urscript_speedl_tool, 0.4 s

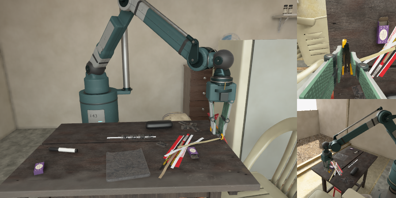R 303 383 863, 0 100 0, -100 0 1, 22. Camera 474, 0 27 96, 100 2 0

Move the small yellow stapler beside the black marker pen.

speedl(in_tool([0.035, 0.219, -0.034, 0.00, 0.00, 0.00]), a=5)
rq_move(226)
